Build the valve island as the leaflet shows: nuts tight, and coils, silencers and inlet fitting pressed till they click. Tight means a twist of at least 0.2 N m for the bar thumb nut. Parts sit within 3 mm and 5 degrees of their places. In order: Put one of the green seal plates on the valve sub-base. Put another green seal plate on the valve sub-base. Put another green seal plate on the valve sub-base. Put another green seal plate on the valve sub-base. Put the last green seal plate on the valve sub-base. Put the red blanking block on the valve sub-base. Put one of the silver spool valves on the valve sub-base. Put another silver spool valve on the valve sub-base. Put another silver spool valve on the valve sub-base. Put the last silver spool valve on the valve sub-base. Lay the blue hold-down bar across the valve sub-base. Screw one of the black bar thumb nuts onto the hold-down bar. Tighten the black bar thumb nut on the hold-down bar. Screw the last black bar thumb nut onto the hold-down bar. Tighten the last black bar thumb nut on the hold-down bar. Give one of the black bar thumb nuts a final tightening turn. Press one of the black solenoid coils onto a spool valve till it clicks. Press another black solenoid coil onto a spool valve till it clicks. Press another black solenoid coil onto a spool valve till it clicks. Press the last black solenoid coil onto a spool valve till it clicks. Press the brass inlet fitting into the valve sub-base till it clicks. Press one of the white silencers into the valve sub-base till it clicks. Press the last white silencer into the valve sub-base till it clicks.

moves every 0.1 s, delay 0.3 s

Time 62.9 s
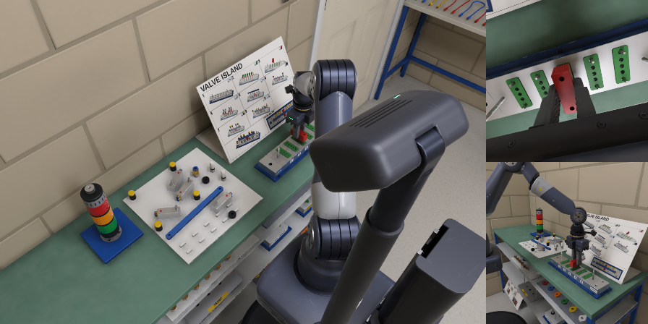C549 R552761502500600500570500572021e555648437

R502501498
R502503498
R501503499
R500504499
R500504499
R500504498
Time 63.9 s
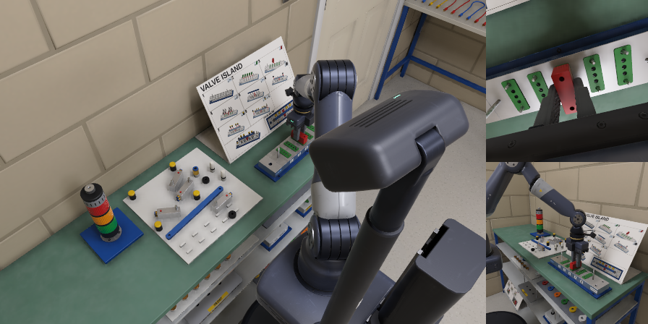C549 R552763502500600500570500572021e555649438

hold
R500500498500500501510
R500500498500500501506
hold
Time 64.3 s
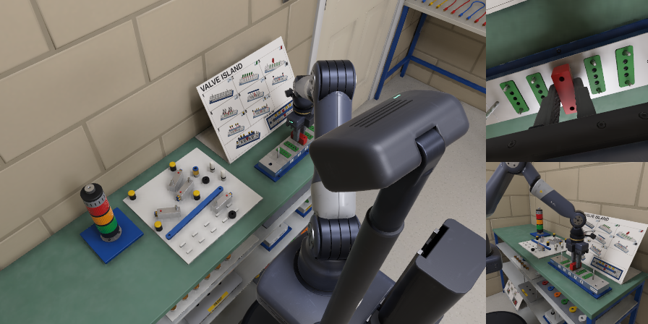C549 R552764502501600500570500572021e555650438

hold
R500499500
hold
hold
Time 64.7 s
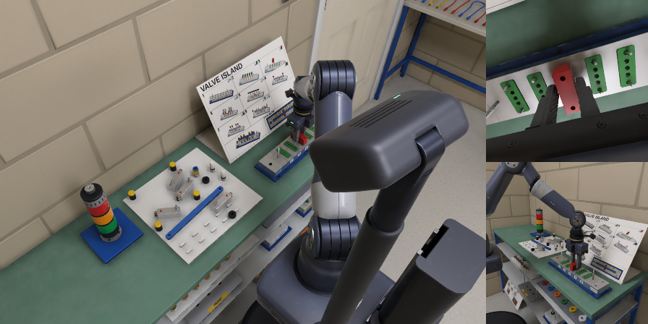C549 R552764501500600500570500572027e555650438

R500489499
R500476499
R498462498501501500500
R492455495500503500505
R474467485500510500500
R455486475500517500500
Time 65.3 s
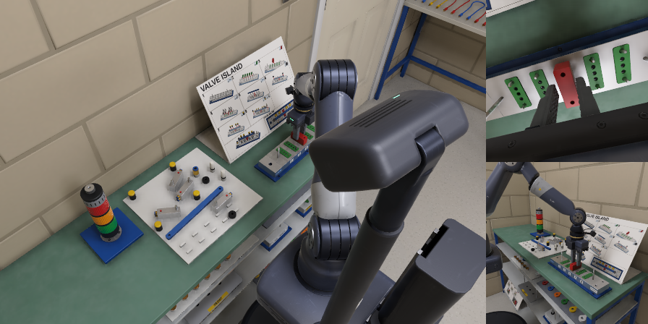C549 R552760501500600500570500572027e555647436

R444497470500521500500
R443500469500522500500
R442502468500523500500
R441503467500523501500
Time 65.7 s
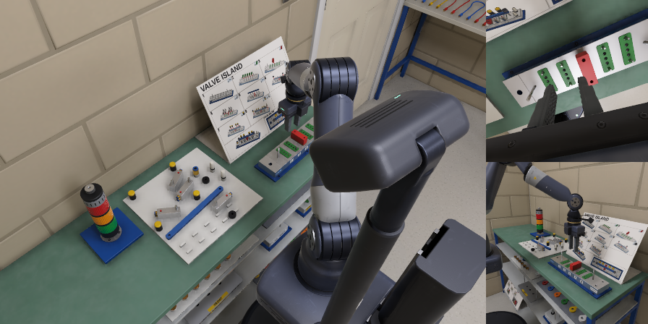C549 R541747495500600500579500561032e551640426

R440503467500523501500
R440502467500523501500
R440502467500523501500
R440503467500523501500
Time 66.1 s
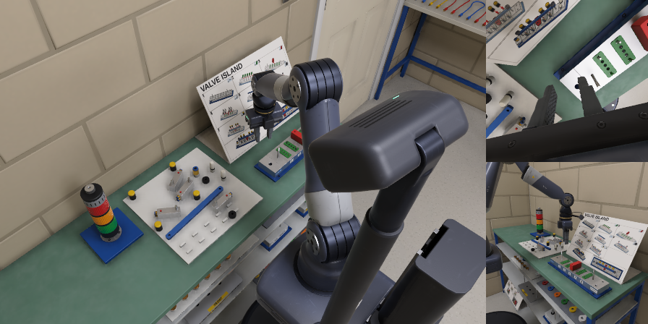C549 R516747482501600500595499531032e540637419

R440504467500523501500
R442504468500523501500
R444507469500522501500
R447511471500521501500
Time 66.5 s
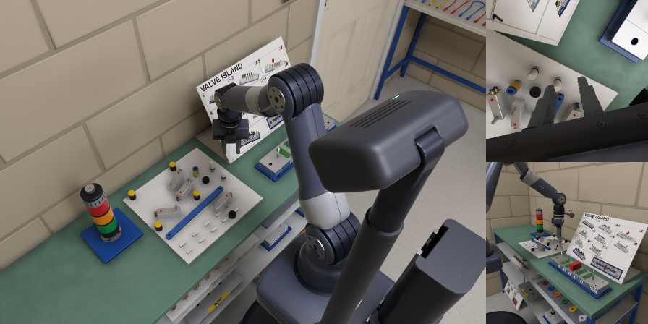C549 R487749466501600501600499492032e525638412

R454517475500518501500
R462522479500515501500
R476522487499509501500
R490518495499504501500
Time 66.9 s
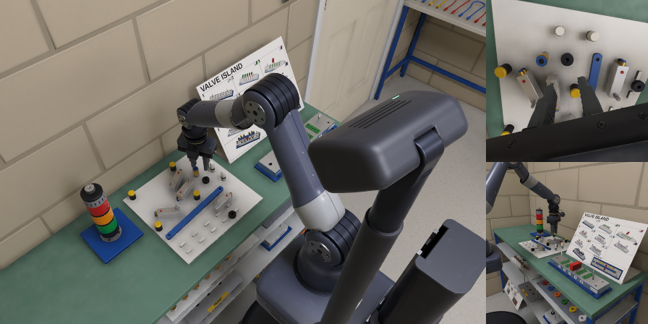C549 R463752453501600501592499461032e512643409

R498510499
hold
hold
hold
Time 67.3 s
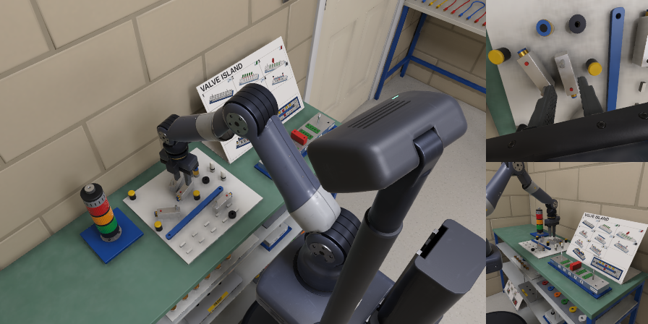C549 R454761448501600500587499450032e506648410

hold
hold
R502499501
hold
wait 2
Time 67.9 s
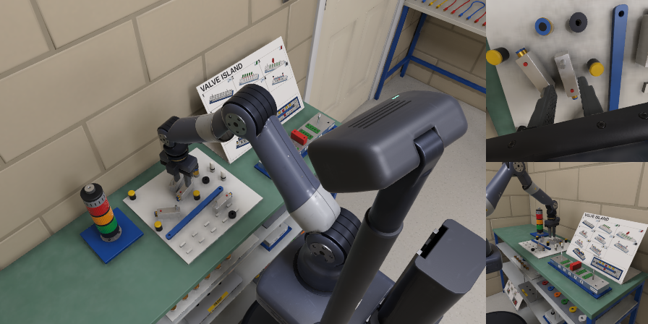C549 R454761448500600500587500450032e506648410

R502507499
R503514499
R503520499
R502522500
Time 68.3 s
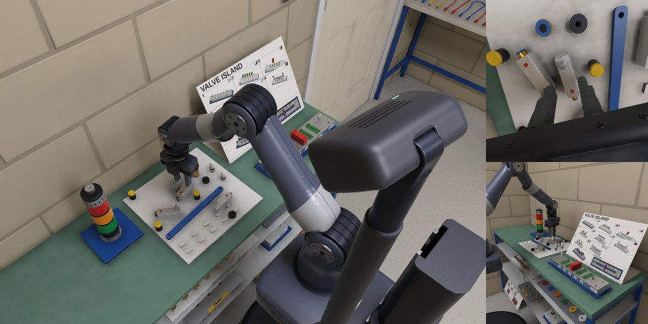C549 R454763448500600500587500450032e506648411

R501519500
R501512500
hold
R501501500
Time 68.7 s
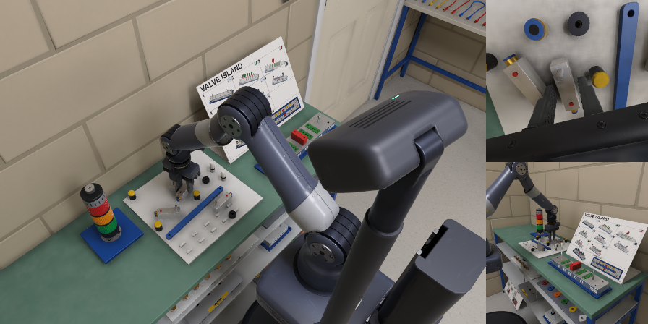C549 R455772448501600500587499450032e503653413

hold
hold
R501499500500500501468
hold
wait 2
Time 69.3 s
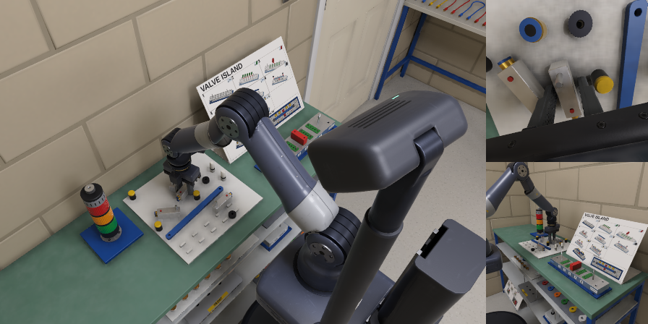C549 R455773448500600500587500450032e502653414

hold
hold
R501489499
R501478499
R502462500
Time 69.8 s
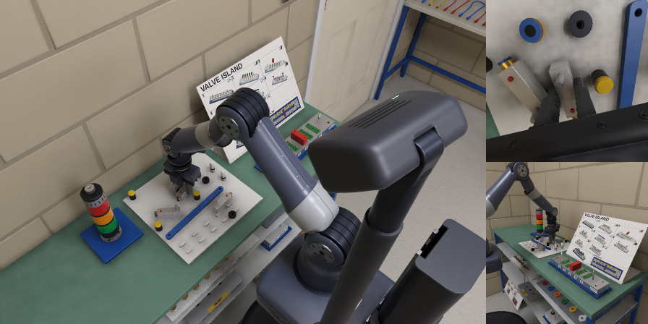C549 R455773448500600500587500450021e503653414

R506453502500498500500
R520455509500491499500
R536464516500484499500
R548476521500480500500
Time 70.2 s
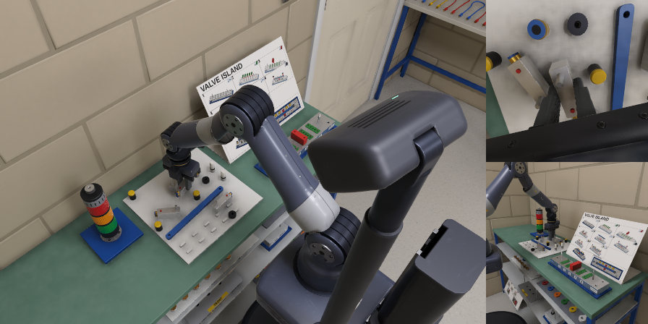C549 R455764448500600500587500450021e506649411

R555485525500476500500
R559493527500474499500
R559497527500474499500
R561498527500473499500
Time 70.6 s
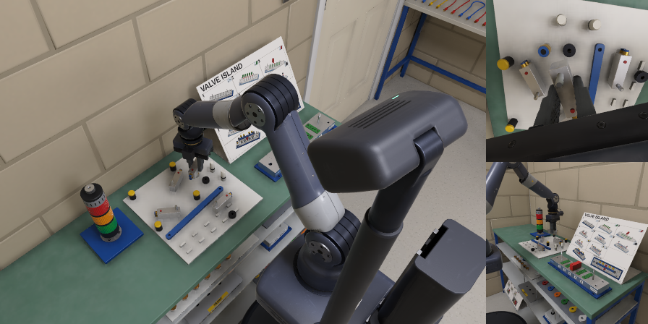C549 R468748454500600500595500469021e519639409

R560499527500473499500
R560500527500473499500
R560500527500473499500
R558501526501474499500
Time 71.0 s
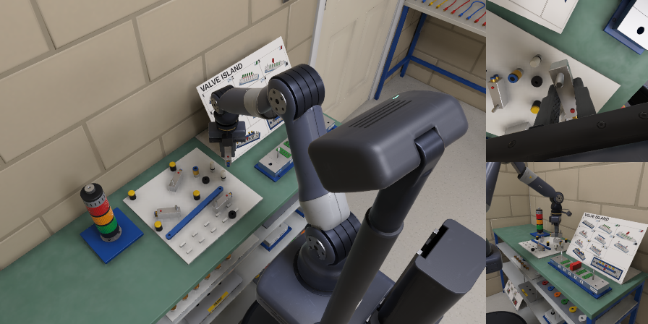C549 R497746467500600500599500514021e534635413

R556502525501475500500
R553504524500476500500
R547508521500478499500
R530520514500486499500
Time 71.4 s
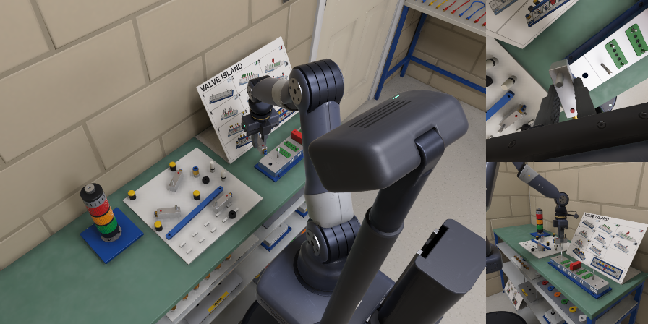C549 R519747478500600500588500547021e542635416

R513531506500494499500
R504529502
R501520500
R500510499
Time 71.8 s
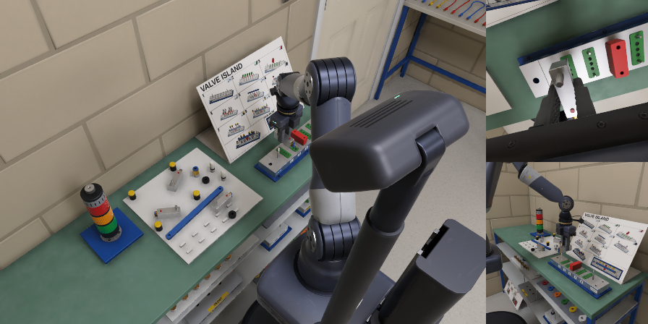C549 R538751486499600500571501571021e549638423

hold
hold
hold
hold
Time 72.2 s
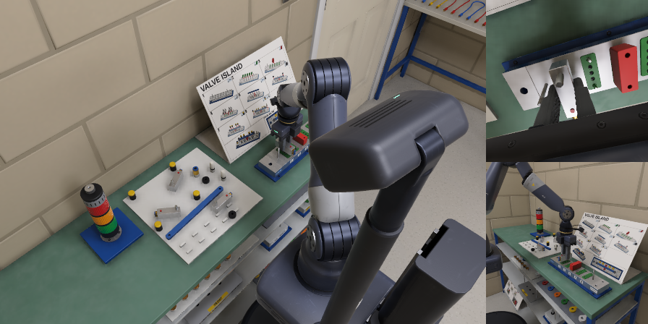C549 R539761487500600500570500572021e548642428

hold
R499499499
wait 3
R500500499
R500502498
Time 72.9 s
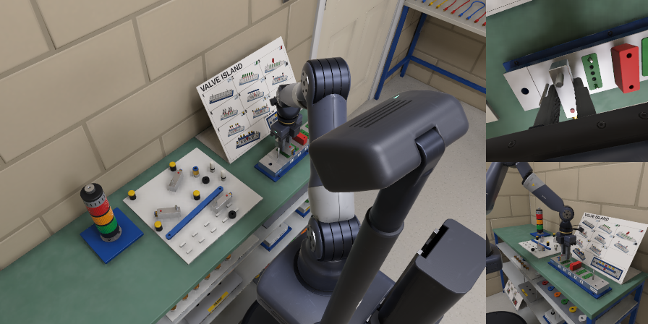C549 R538761486500600500570500572021e548642428

R500503497
R500503498
R500504499
R500504500
R500505499
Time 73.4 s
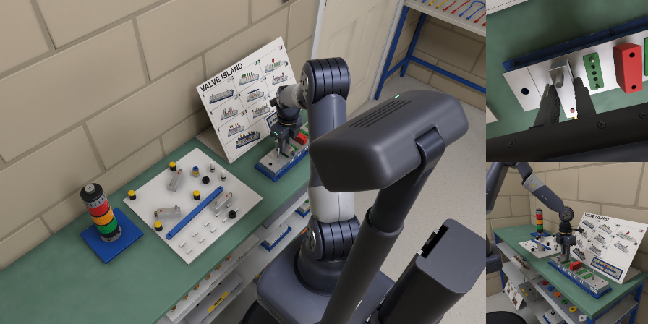C549 R538762486500600500570500572021e548642429

R500505499
hold
R500501499
hold
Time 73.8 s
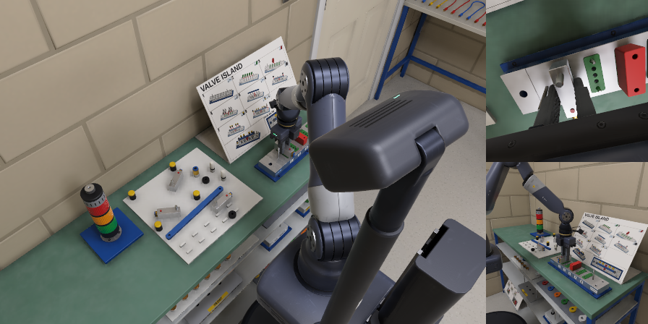C549 R538764486500600500570500572021e548643430

hold
R500500499500500500510
R500500499500500500504
hold
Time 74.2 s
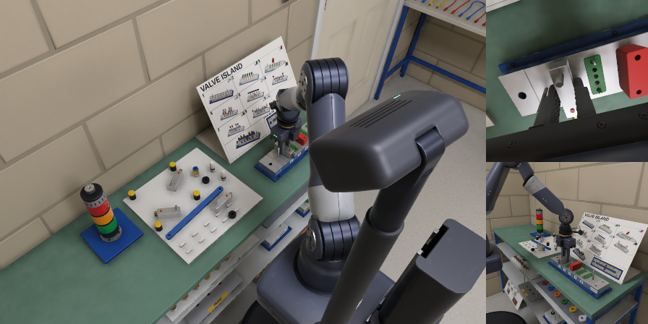C549 R538765486500600500570500572021e548643430

hold
hold
hold
hold
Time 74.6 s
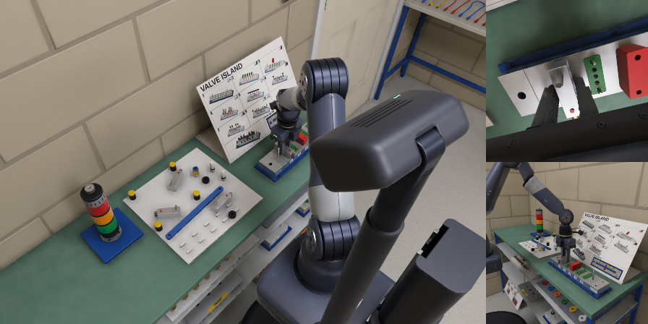C549 R538765486500600500570500572025e548643430

hold
R500490499
R501478499
R501463499
R498455497500498500507
R485465485500486500500
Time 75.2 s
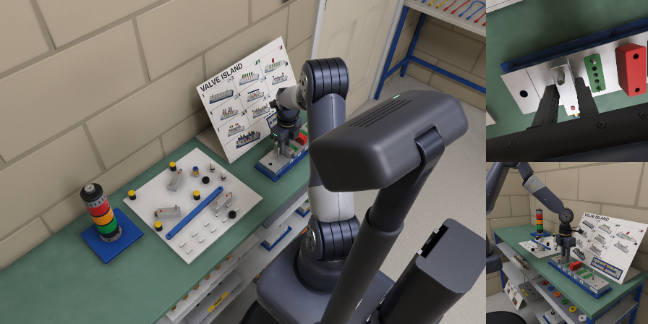C549 R538762486500600500570500572025e548642429

R470481471500473500500
R460494461500466500500
R456500457499462500500
R455503456499460500500
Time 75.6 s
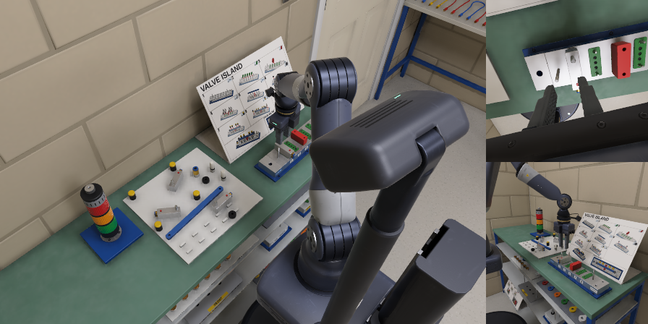C549 R532746480500600500554500584032e547634416

R455505455500460500500
R454506454500460500500
R455507456499461500500
R457510459499463501500
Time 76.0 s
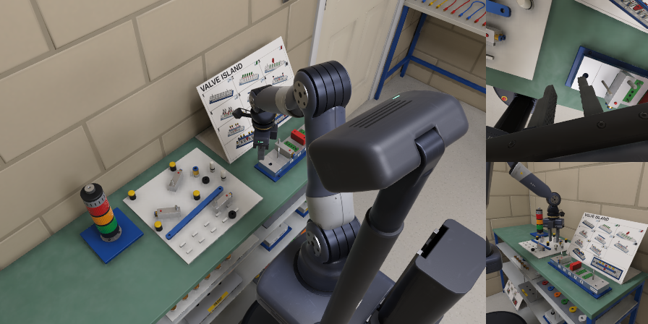C549 R512747461501600501498499600032e540630406

R461514461499465501500
R466519467499470501500
R472524473500475500500
R483523483500485500500
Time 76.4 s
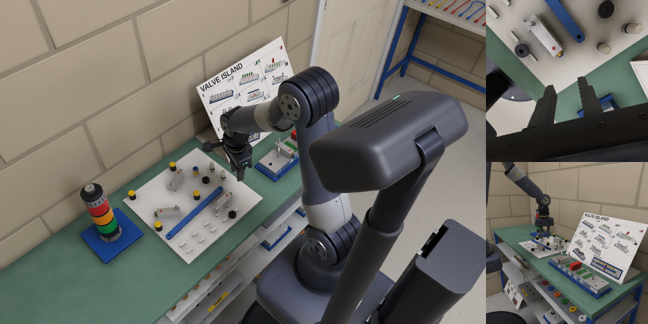C549 R496751445500600501451500587032e535630401

R492518492499493501500
R498509498
hold
R501500500
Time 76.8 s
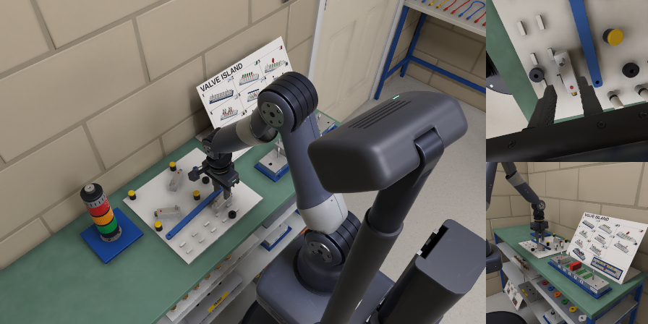C549 R486761435500600500426500567032e524634402

hold
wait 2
R500507500
R500514500
R500521500
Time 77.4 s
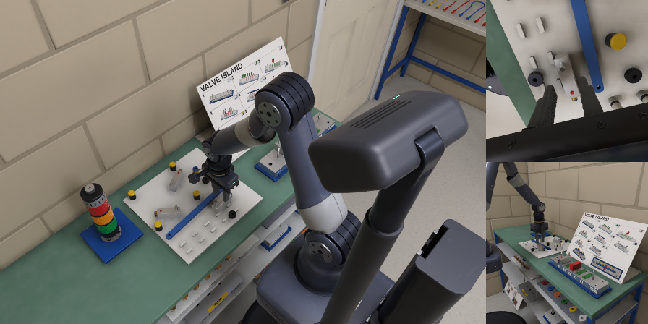C549 R486762435500600500426500567032e523634403

R500522500
R501519500
R501511500
R501505500
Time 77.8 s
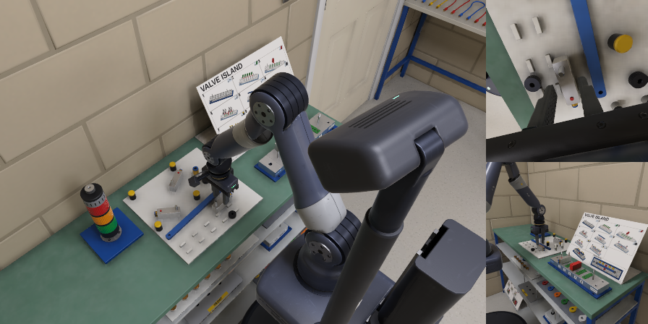C549 R485767435500600500426500567032e520637405

hold
hold
hold
R501499500500500500468
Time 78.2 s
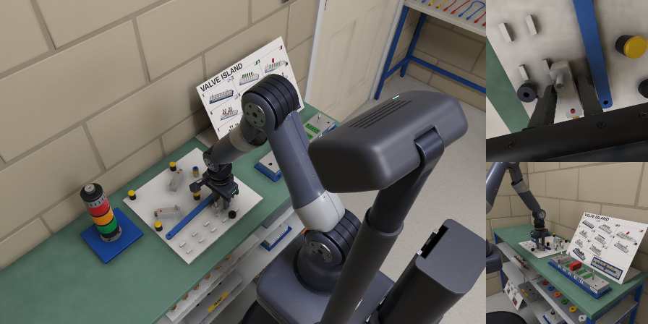C549 R485773435500600500426500567032e517640408

hold
hold
hold
hold
hold
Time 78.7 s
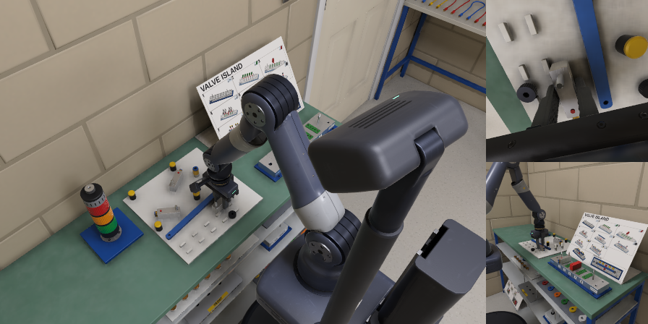C549 R486773435500600500426500567022e517640408

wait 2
R501490500
R501479500
R506464504500504500500
R512455511500509500500
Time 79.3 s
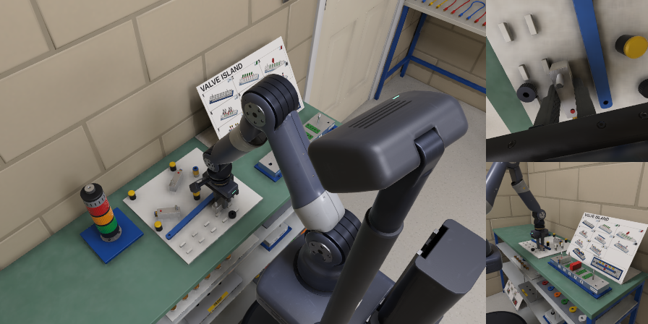C549 R486771435500600500426500567021e517639408

R523457522500517500500
R533466531500524500500
R541477539500530500500
R544487542500533499500
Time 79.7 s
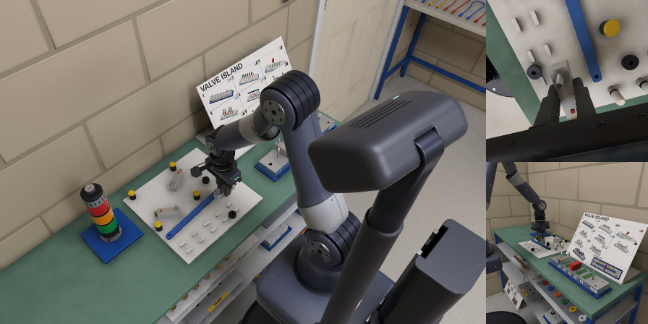C549 R489757438500600500432500574021e526633402

R545493544500534499500
R547497545501535499500
R548500547501536500500
R547501546501536500500
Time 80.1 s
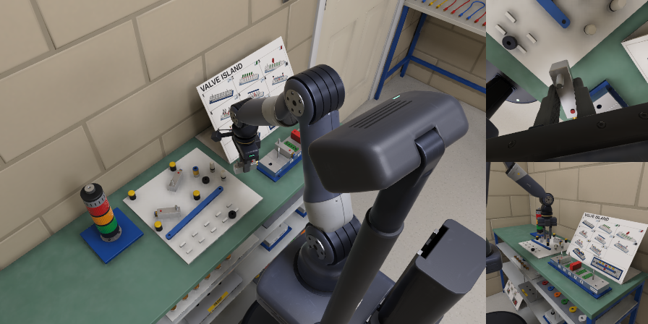C549 R506748455500600499472500596021e538630403

R546501544500535499500
R545502543500534499500
R543504541501533500500
R538508537501529500500
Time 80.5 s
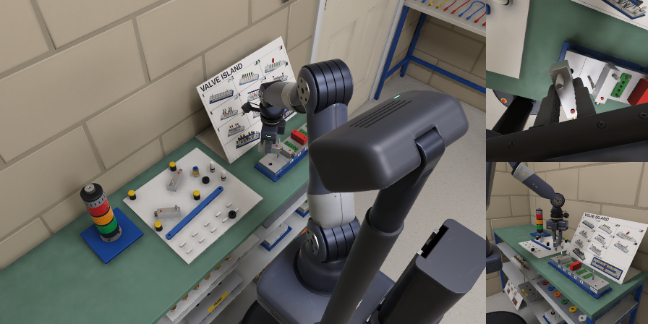C549 R528747477500600500531500595021e546633415

R527519526500520499500
R514529514500511499500
R505528506501505500500
R501519501
